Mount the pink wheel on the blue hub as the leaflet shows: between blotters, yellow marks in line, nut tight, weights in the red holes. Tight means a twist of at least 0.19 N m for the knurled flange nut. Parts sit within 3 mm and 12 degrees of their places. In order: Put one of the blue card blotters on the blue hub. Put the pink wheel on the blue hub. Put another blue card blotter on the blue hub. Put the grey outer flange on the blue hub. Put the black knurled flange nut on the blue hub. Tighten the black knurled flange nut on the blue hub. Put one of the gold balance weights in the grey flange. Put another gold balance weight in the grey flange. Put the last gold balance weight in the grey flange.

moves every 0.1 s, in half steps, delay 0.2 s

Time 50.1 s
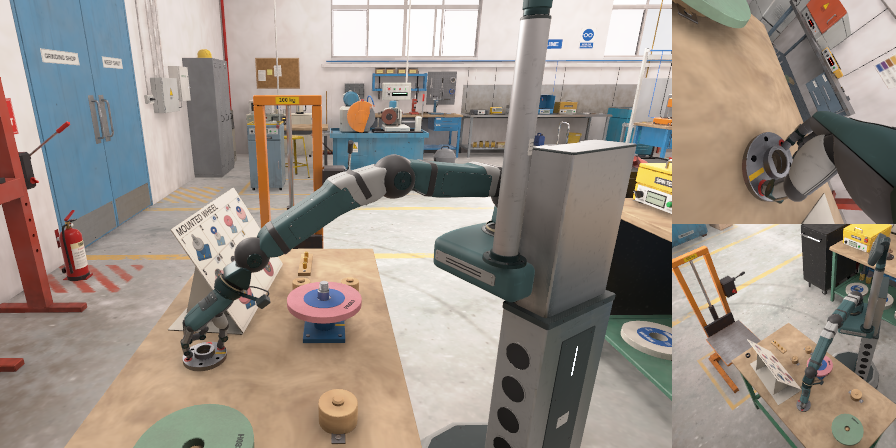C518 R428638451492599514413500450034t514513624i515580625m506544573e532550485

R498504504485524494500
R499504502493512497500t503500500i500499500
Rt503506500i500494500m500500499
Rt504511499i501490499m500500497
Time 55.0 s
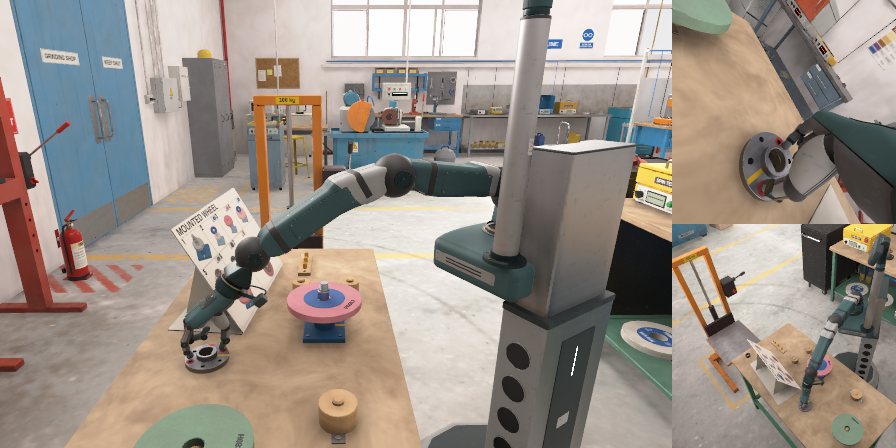C518 R429638449495599509409500458034t515513624i515582625m506543574e532549485

Ri500499500
R503502499
R503502499499504497500t500503500i500498500
R503502499493510497500t501512499i501488499m500500498
R502500501485522494500t502520497i502480497m500500497
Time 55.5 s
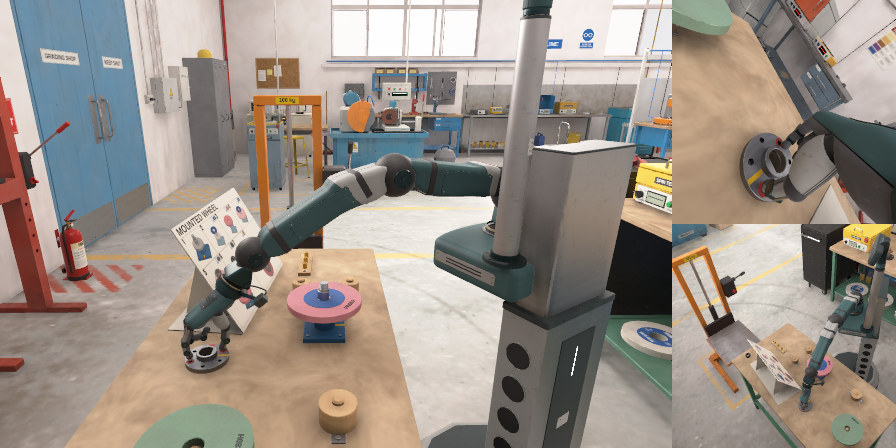C518 R429638449496600508409500458034t514514624i515583626m506543574e533549484

R500500504480530491500t503520496i502478496m500500497
R498502504482526492500t502514498i501486498m500500497
R498504504488518497500t502509499i500491499m500500497
Rt503506500i500495500m500500497
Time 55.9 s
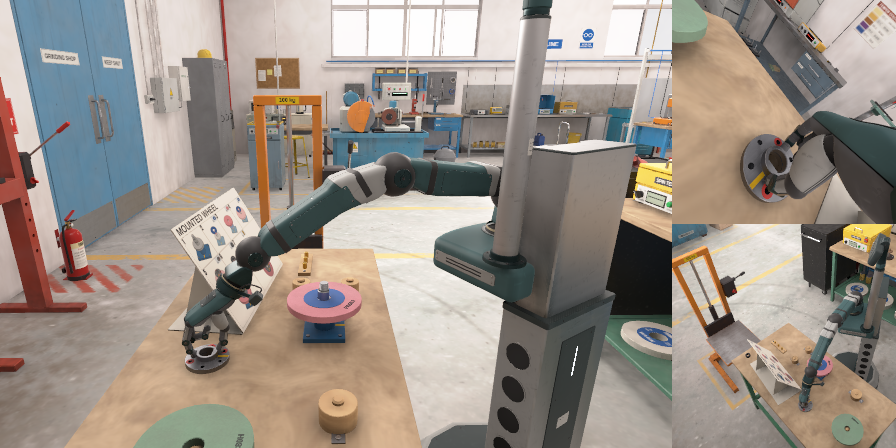C518 R429638449500600498404500473022t513522623i516575625m506544571e532548485

R501504503498504499500t504505500i500497500m500500497
Rt504503500i500498500m500500497
Rt504502500i500499500m500501498
Rt504503500i500498500m500500501
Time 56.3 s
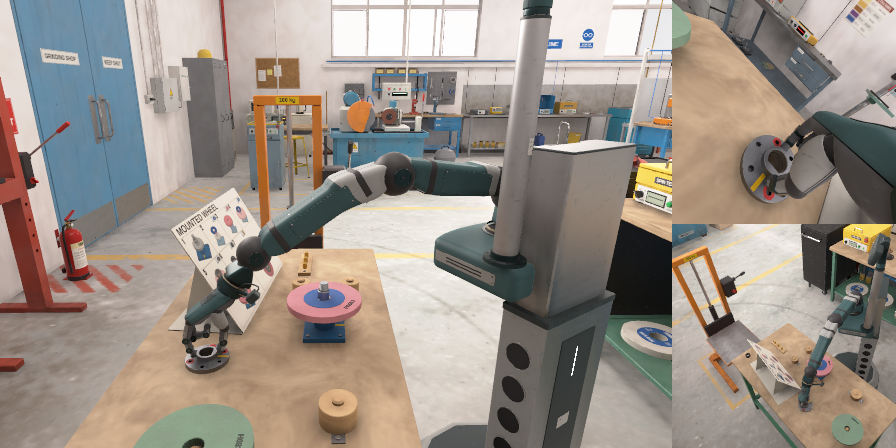C518 R429638449501600494402500478023t512521624i516575625m506544567e532548485

Rt504510498i500491498
Rt504518496i501483496m500500501
Rt504521495i502480495m500501498
Rt504522494i502479495m500500497
R500502500504494502500m500500497
R500500500507490503500t504522495m500501497
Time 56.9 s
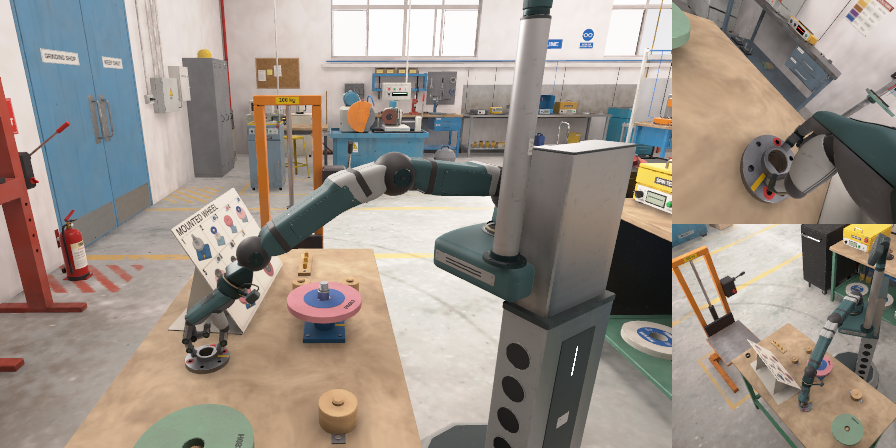C518 R429638449501600494402500479022t514522624i515574625m506544566e532548485

R500500500507488503500
R500500500508490501500
hold
R498500499502498501500
